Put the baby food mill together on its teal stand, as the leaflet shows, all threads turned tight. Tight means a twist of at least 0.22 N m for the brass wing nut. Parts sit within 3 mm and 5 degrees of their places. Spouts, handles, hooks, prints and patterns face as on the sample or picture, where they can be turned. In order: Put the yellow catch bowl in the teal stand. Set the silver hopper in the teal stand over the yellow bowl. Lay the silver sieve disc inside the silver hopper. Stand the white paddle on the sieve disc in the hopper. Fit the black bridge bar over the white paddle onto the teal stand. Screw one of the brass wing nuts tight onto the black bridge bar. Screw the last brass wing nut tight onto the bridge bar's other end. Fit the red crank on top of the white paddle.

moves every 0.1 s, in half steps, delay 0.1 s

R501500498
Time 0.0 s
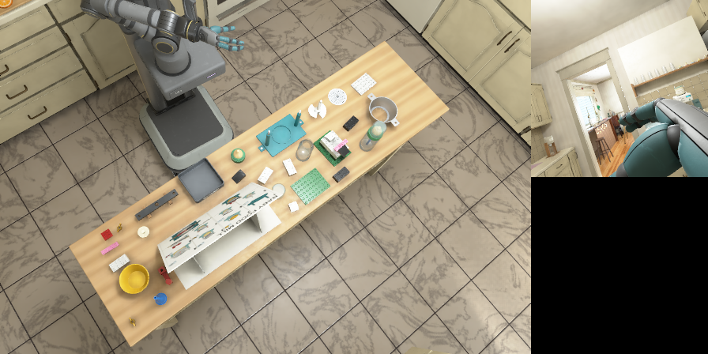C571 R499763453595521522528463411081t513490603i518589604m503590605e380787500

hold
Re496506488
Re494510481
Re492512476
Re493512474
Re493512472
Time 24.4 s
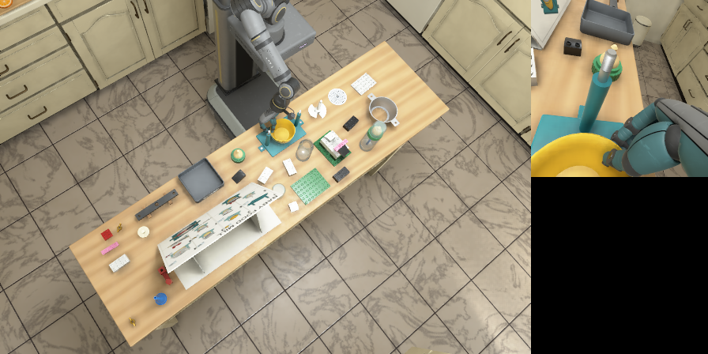C571 R533863421526592472404524488000t512534605i517545605m503544605e506781498

Rt500499500i500502500m500502500
R500498500t500499500i500502500m500502500
Rt500498500i500503500m500503500
Rt500494500i500506500m500506500
Rt500492500i500507500m500508500
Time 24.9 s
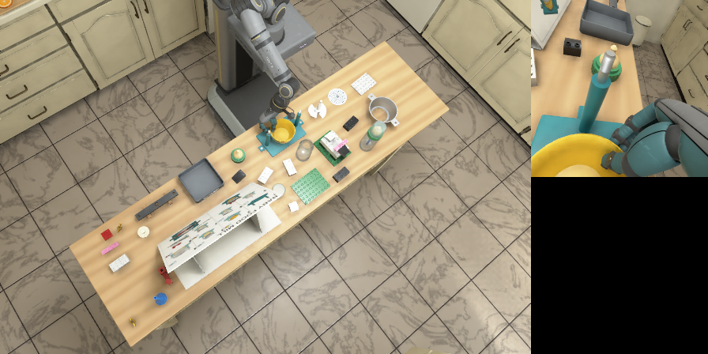C571 R533863421526592472404524488004t512531605i517548605m503547605e506781498

hold
hold
R497476503
R493452506
R492426507
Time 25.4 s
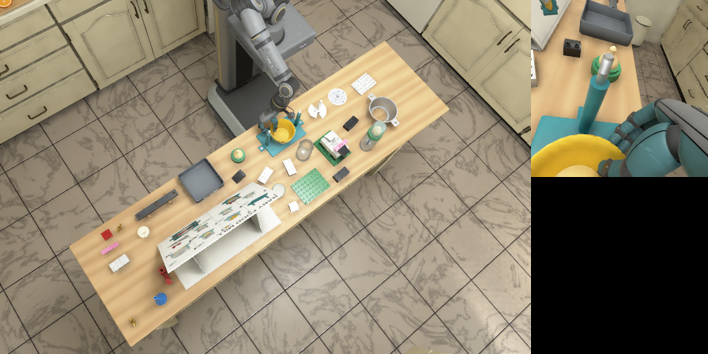C571 R533861421526592472404524488018t512524605i517554605m503554605e506780499

R493414506
R497406503
R497406501
R500420500
R501440498
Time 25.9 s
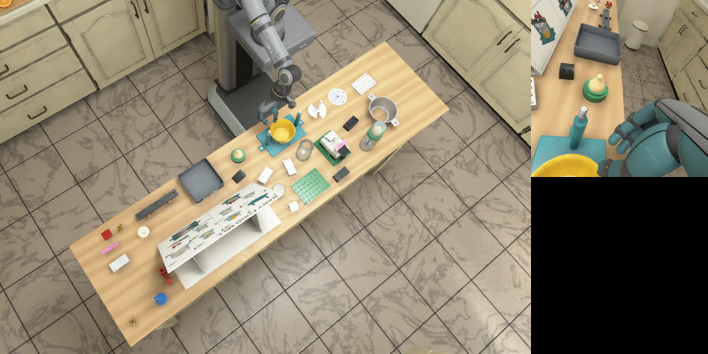C571 R532843422526592472404524488018t512524605i517555605m503555605e507774506

R501466498
R501484498
hold
hold
hold
hold
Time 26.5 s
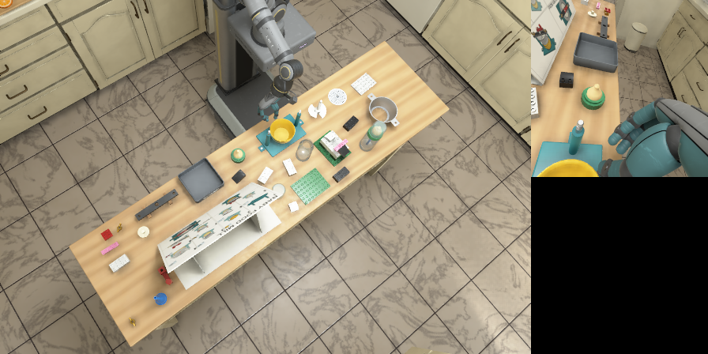C571 R532837422526592472404524488018t512524605i517555605m503555605e508772509

R503492499
R504476500497502497500
R511450501490504493500
R519422502484508488500e506480534
R530394507478510486500e514474546
R544372514475510482500e521470556
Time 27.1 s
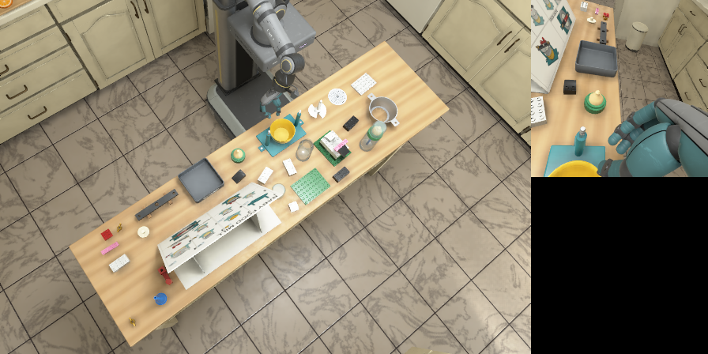C571 R534828422529589466404527490018t512524605i517555605m503555605e509771512

R562358524473508481500e536466565
R583354534473506483500e551464567
R605364544474504484500e564466567
R630388553478500486500e578472560
R652422557486496487500e591480551
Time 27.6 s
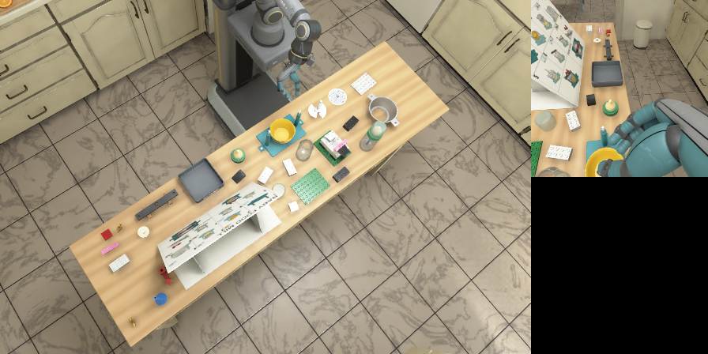C571 R549799428538577448408537488018t512524605i517555605m503555605e517764524

R669464558496492489500e602488536
R682508555506490492500
R682552550517490492500e608506499
R674590547527490490500e601516481
R658620544535492490500e591522465
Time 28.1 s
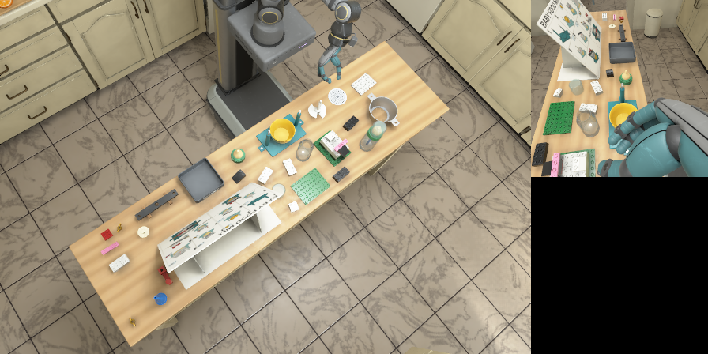C571 R585796440545574450411543484018t512524605i517555605m503555605e538761531

R639636542543494487500e579528453
R619638544546496486500e564530446
R599630543547500484500e550532444
R580612541545502483500e537532444
R562592537542502484500e525528450
